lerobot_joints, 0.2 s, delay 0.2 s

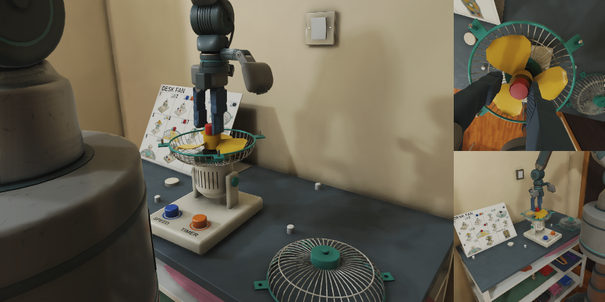R joints -27 37 115 2 29 -164, 463 221 238, -2 1 -100, 16 -99 -1, 46. Torso joints 411. Base. Camera 12 -460 464, 54 77 -33, 81 -59 -4
{"j1.pos": -26.7, "j2.pos": 36.5, "j3.pos": 115.4, "j4.pos": 1.5, "j5.pos": 28.7, "j6.pos": -163.7, "grip.pos": 52, "t1.pos": 411.1, "forward.pos": 0.0, "left.pos": 0.0, "turn_left.pos": 0.0}

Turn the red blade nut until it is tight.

{"j1.pos": -26.7, "j2.pos": 36.4, "j3.pos": 115.6, "j4.pos": 1.5, "j5.pos": 28.2, "j6.pos": -163.6, "grip.pos": 7, "t1.pos": 411.1, "forward.pos": 0.1, "left.pos": 0.0, "turn_left.pos": 0.0}
